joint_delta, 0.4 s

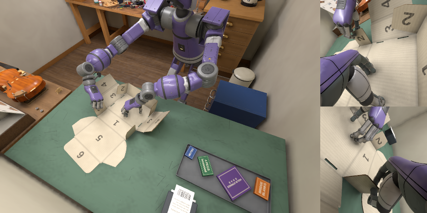R joints 90 24 -41 48 80 -62 -86, 717 -177 58, 45 -4 -89, 16 99 4, 0, tips 18 36 106, 20 51 108, 6 44 72, -10 40 63. L joints 107 24 -95 76 83 -42 -4, 598 -4 18, 0 2 -100, -57 82 1, 64, tips 15 -8 124, 21 -84 125, 4 -89 125, -13 -86 122. Torso joints 399. Base. Camera 933 406 747, -50 -33 -80, -55 83 0

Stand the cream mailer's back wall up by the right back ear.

R483529482577499509543500t501511494i502489493m500500495r500500495 L493484491473513480486501t500500500i499497500m500502503r500500500 B500500500
